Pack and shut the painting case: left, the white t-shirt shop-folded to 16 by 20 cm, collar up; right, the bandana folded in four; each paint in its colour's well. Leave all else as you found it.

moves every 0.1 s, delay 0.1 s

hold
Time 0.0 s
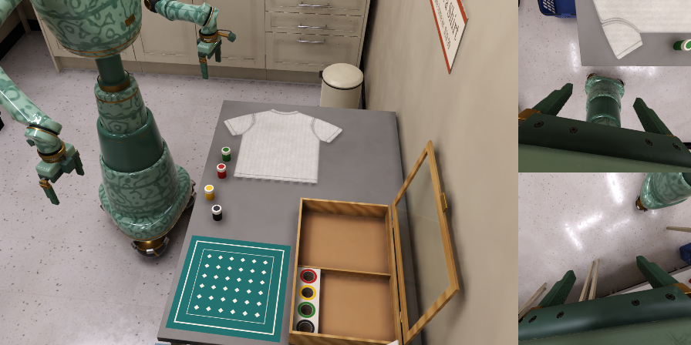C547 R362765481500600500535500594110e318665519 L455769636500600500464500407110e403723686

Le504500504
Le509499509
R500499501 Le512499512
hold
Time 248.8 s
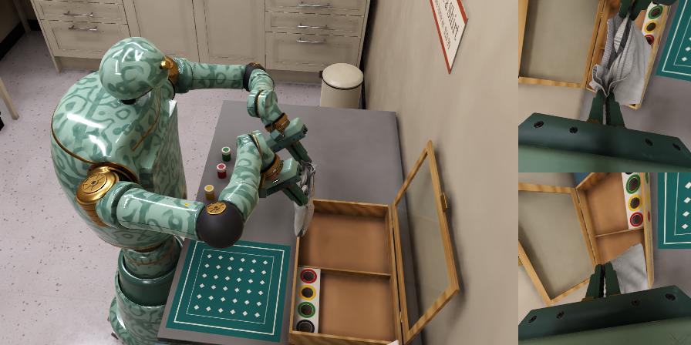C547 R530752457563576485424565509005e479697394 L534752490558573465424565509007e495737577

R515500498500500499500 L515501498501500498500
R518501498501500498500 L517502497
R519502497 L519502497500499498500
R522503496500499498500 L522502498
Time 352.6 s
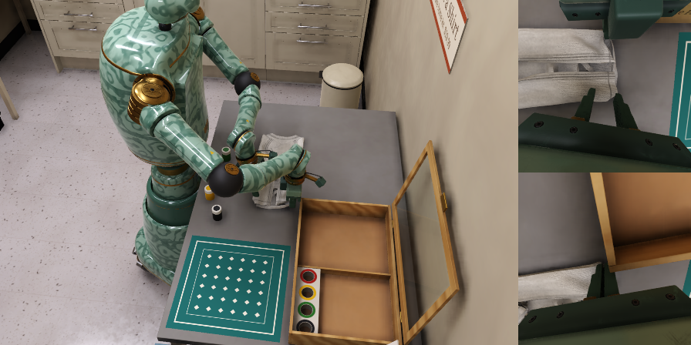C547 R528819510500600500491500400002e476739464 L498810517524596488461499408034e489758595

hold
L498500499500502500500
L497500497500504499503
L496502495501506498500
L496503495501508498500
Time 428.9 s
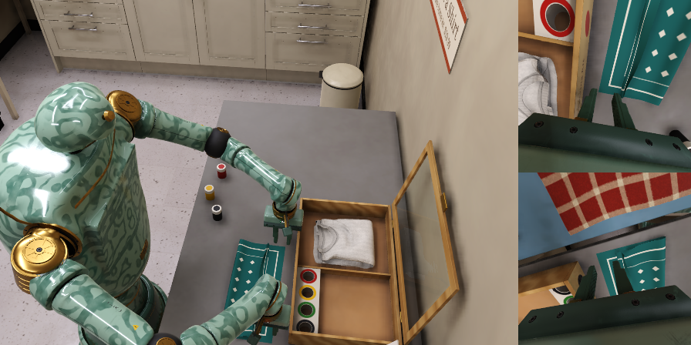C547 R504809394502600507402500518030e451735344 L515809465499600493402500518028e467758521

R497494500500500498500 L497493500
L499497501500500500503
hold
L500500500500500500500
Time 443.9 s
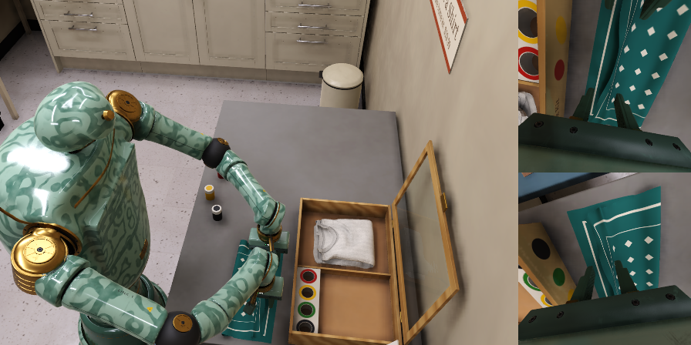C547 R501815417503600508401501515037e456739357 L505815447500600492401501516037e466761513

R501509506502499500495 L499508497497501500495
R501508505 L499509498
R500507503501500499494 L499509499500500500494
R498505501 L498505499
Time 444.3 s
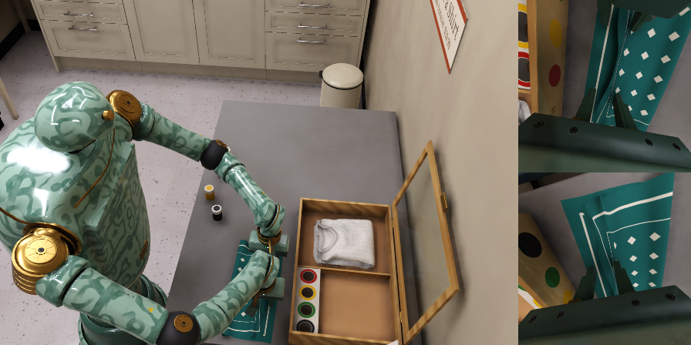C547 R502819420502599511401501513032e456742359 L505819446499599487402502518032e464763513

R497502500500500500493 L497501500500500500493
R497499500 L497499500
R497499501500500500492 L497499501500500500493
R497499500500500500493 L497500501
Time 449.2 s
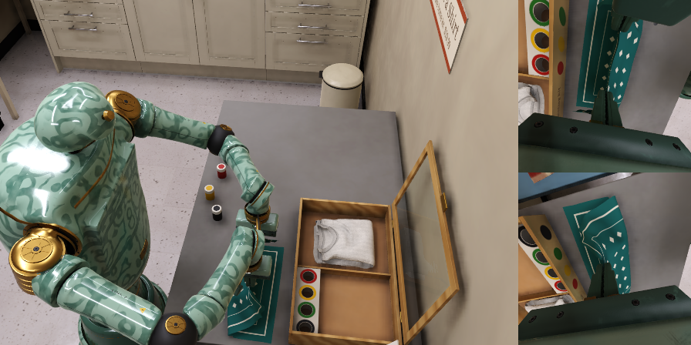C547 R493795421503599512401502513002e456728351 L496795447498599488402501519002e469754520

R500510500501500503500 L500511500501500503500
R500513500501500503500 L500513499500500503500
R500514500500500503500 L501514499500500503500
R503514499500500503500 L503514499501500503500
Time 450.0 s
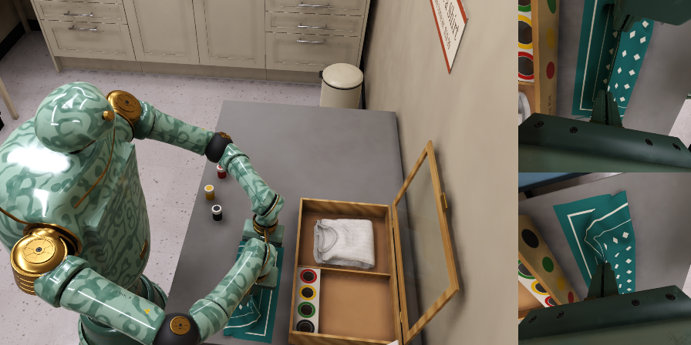C547 R495806421494599514401492513002e456736355 L499806447489599489402491518002e468758515

R507513499500500503500 L506513499500500503500
R506514499501500503500 L505514499501500503500
R505514500501500503500 L505514499501500504500
R504513500500500503500 L504513500500500503500
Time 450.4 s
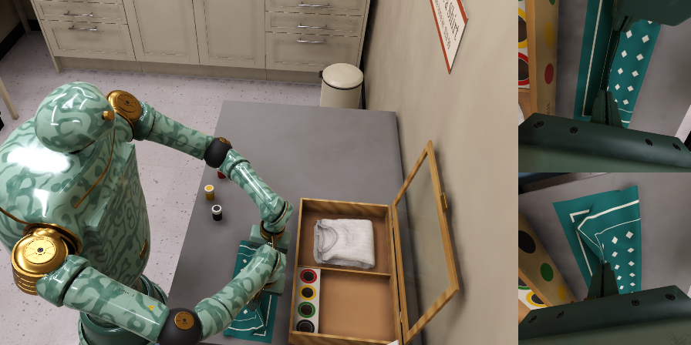C547 R498813420489598514402487512002e457740360 L502813446484598490403486518002e468759511

R503511500500500502500 L503511500500500502500
R502508500500500502500 L501509500
R501505500 L500505500500500501500
R500502500 L500502500
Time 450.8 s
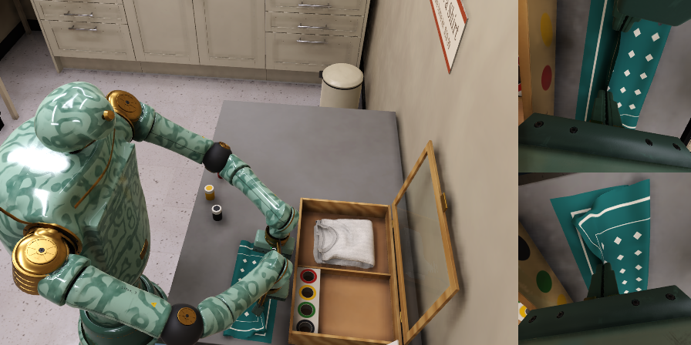C547 R500818420484598514402483512002e457743364 L503818446480598491403482518002e467760507

hold
hold
hold
hold
R503500499500501495512 L503500500500500495512
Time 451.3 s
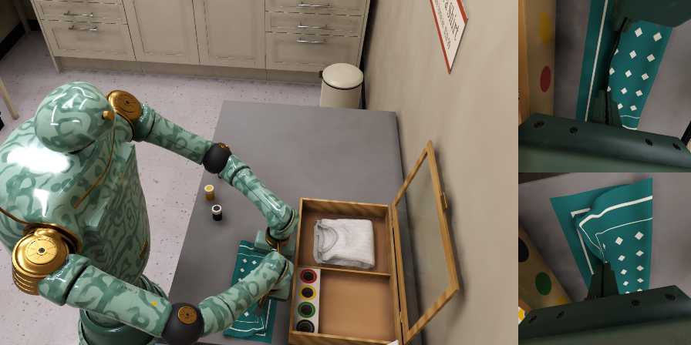C547 R500818420484598514402482512002e457743365 L503819446480597490403482518002e467760506

R507501498499501491524e499496491 L506500499499500491524
R508501498498500489500 L508501498498500489500
R509502499499500489500 L510502499499500489500
R511502499499500490500 L511502499499500490500
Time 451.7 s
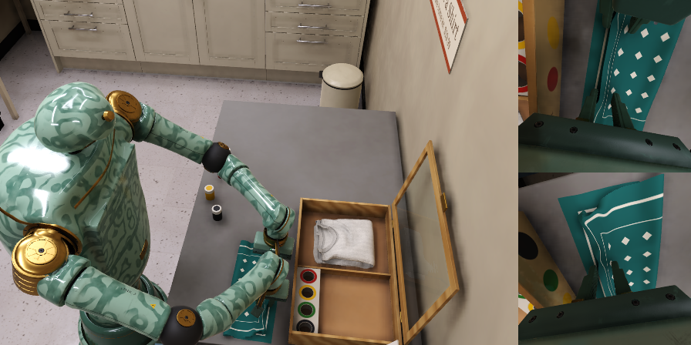C547 R502819420495599513401494513026e457742362 L506819446491599489402493518026e466762509

R512502498499500492500 L513502499499500492500
R513501498499500495500 L513501499499500495500
R513501498499500497494 L513501498500500497494
R513501498 L513500498500500498500
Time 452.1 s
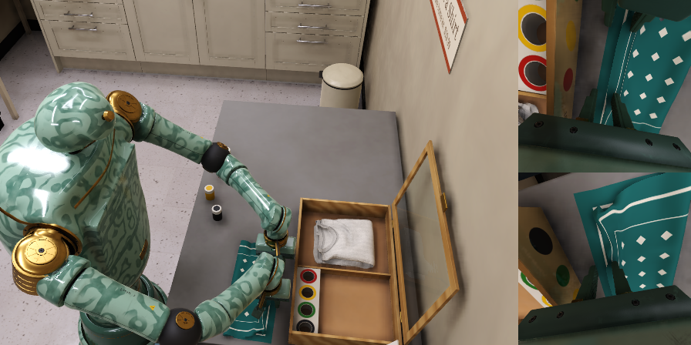C547 R508820419507599511401505513026e456743362 L511820445502599488402504518026e466762509

R512500499500500499496 L512499498
R510497499 L509498499
R507495499 L507495499
R503488499 L503488500
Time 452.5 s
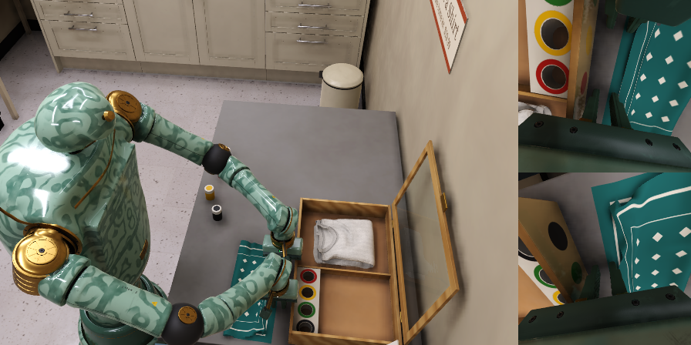C547 R513820418508599511401507513018e457743365 L516820444503599488402506518020e467761506

R499482500 L499482500
R496477501 L495478501
R494477501 L494477501
R495485501 L496485500
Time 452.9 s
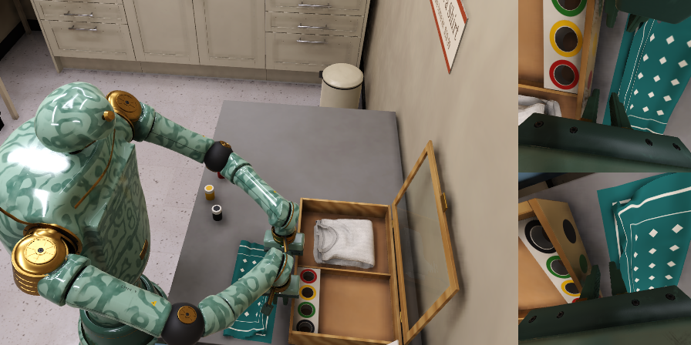C547 R513813418509599511401507513018e458739362 L516813444504599488402506518020e468759507

L498495500
R499500500
hold
L499499500
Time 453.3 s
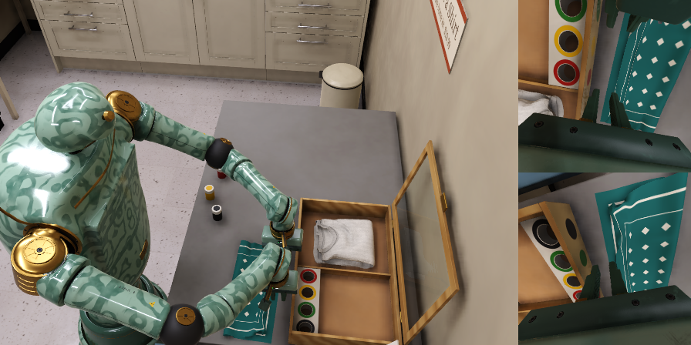C547 R512809418508599511401507513018e458737361 L516810444504599488402506518020e469758509

R500499500500498501500 L497498500499498500500
R500498500500496501503 L496498500499495500500
R500497500500493500500 L494498501499493501500
R500496500500491500503 L491497501499491501503
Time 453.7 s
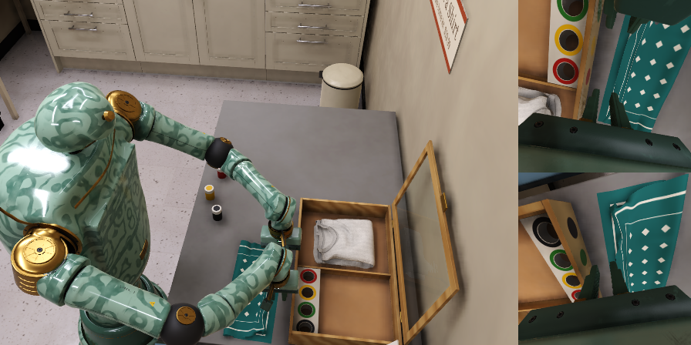C547 R512809418507599511401506509021e458737361 L514809444504599487401506513020e469758510

R500496500500489501500 L489496500498488500500
R500495501500486501503 L487495500497485500505
R501495501500484501500 L485495500497483501500
R500496501499483501503 L484496500498483502503e493507508
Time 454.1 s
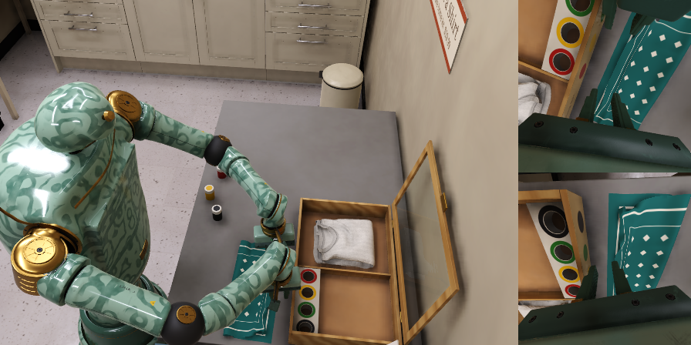C547 R512807418504599512401505490026e459737362 L509807445507599484400506493026e467759514

R500498501499482501500 L484497499497482501500
R500498502499482501500 L485498499497482501500
R500499502499482500500 L484499498497482500500
R499499503499482500505 L483500497498482499505
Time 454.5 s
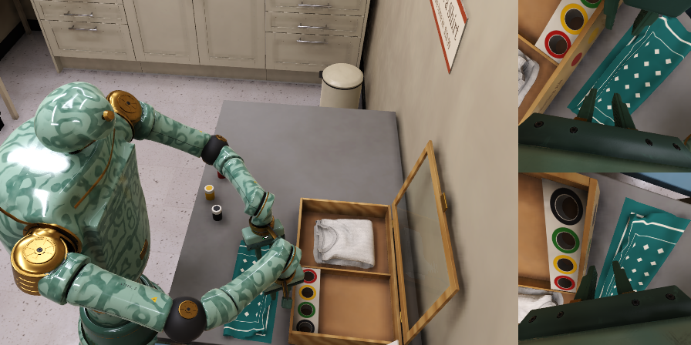C547 R512806419499599511407503464029e459737365 L503806444510598482406503467029e464762518

R498500504499482500500e502498507 L482500496498481499500
R499499506499483499503 L483500495498481499503
R499499507499483499500 L483500495498482499500
R498499507499482500500 L483499494497482500503
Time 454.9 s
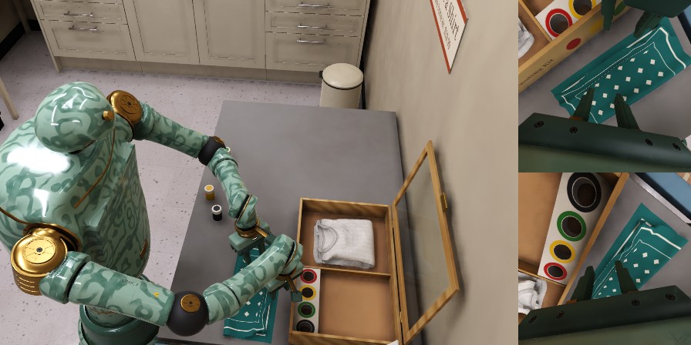C547 R512806421497600509420503440037e460737368 L495806442517597483419503441037e462765519

R498500506499482500500 L484499493497482500500
R498500507500483500504 L486500493498482499500
R498501507500483499500 L487501493498481499500
R498502507500482499500 L488502493499481499503
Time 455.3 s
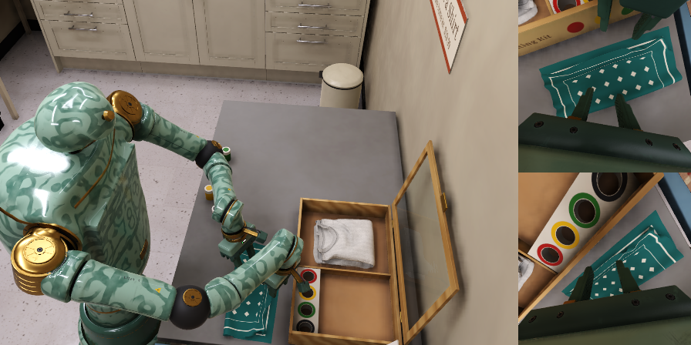C547 R511806424495600506439502421041e461738372 L489806440522596484438502421040e459768518

R497504508499482499500 L488503493499482498500
R497506508499483499503 L489505493499482498500
R496507508500483499500 L490506493499483499500
R496507507500485500500 L492507493499484499503
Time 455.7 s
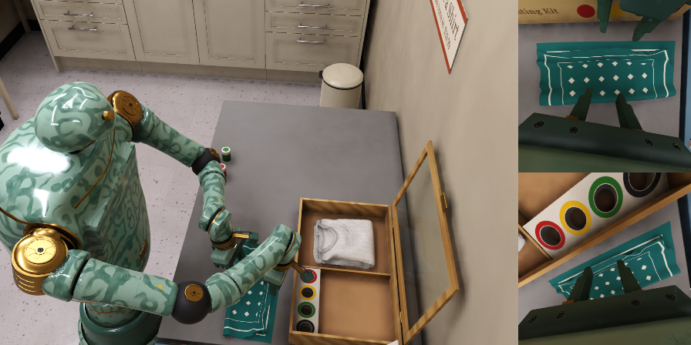C547 R510809428495600504463502407044e461740376 L484808437528595490462501407043e457771513

R497507506500488500500 L494506493499487499500
R498506506500490499500 L494505494499489499500
R498504505500492499500 L496504497499492499500
R498502503500495500500 L498503497500495499500
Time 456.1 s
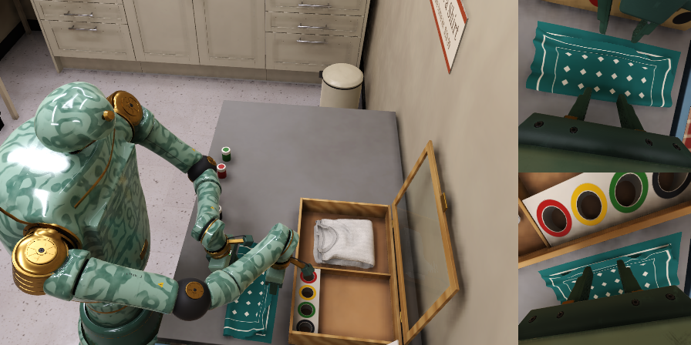C547 R509812430494600503480502402044e460742379 L481811434531595494481500402046e454774508

R499501501500497500500 L499501499500497500500
hold
hold
hold
R499502500 L499503500
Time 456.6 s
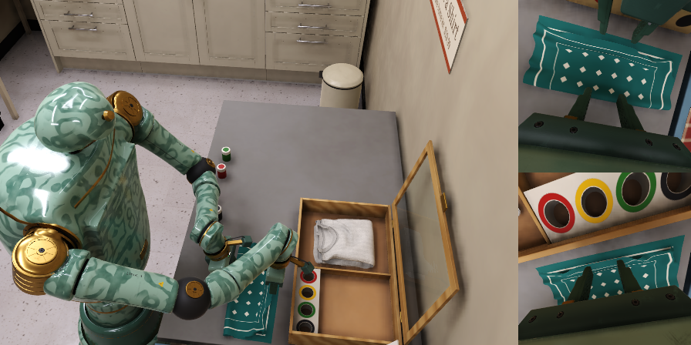C547 R509812431494600503484502401044e460742380 L481811434531595495485500401046e453775507

R500506500 L499506500
R500508500 L499508500
R500509501 L499510500500501499500
R500510500 L499511500
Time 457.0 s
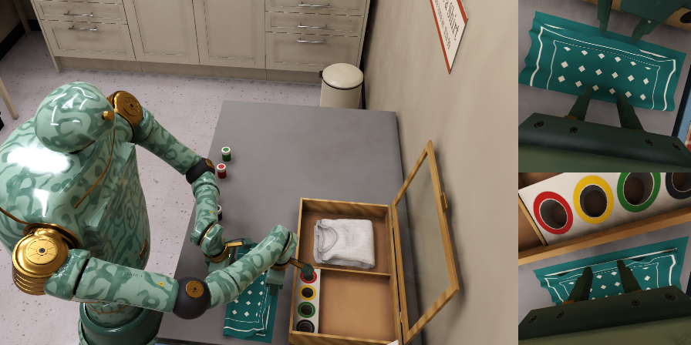C547 R509815431494600503484502401044e460744381 L481814433532595495484500401046e453775507

R500511500499500499500 L499510501
R501509500 L499508500
R500506500 L499507500
R500503500 L499504500
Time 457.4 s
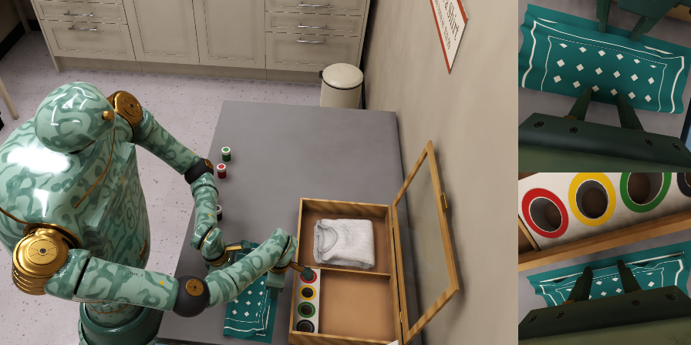C547 R509819431495600502484501401044e459746383 L481819433532595495484500401046e452776508

hold
hold
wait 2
R499501500 L500501500
R499503500
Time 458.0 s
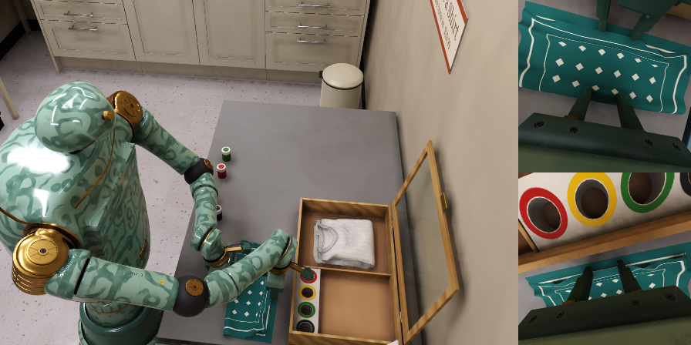C547 R509820431495600502484501401044e459746383 L481819434532595494484500401046e451777508

R500503500 L500501500
R500503500 L500501500
R499503500
R499503500 L500501500
